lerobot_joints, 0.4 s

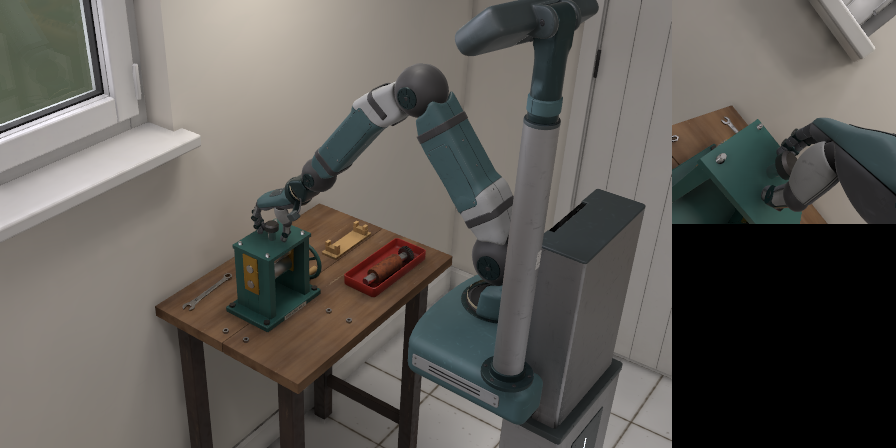R joints 0 30 112 -6 -9, 646 9 204, 12 -10 -99, 99 13 11, 46, tips 15 17 124, 23 77 126, 7 77 125. Torso joints 658. Base. Camera -555 1240 1266, 54 -66 -52, -77 -64 0
{"j1.pos": 0.0, "j2.pos": 30.1, "j3.pos": 112.0, "j4.pos": -5.9, "j5.pos": -9.4, "grip.pos": 48, "thumb_x.pos": 15.3, "thumb_y.pos": 16.6, "thumb_z.pos": 124.1, "index_x.pos": 23.4, "index_y.pos": 77.1, "index_z.pos": 125.7, "middle_x.pos": 6.9, "middle_y.pos": 77.4, "middle_z.pos": 125.4, "t1.pos": 657.6, "forward.pos": 0.0, "left.pos": 0.0, "turn_left.pos": 0.0}

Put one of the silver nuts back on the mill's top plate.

{"j1.pos": -0.4, "j2.pos": 27.7, "j3.pos": 111.5, "j4.pos": -2.7, "j5.pos": -9.3, "grip.pos": 48, "thumb_x.pos": 15.5, "thumb_y.pos": 15.7, "thumb_z.pos": 125.0, "index_x.pos": 23.4, "index_y.pos": 77.0, "index_z.pos": 125.7, "middle_x.pos": 6.9, "middle_y.pos": 77.5, "middle_z.pos": 125.4, "t1.pos": 657.7, "forward.pos": 0.0, "left.pos": 0.0, "turn_left.pos": 0.0}
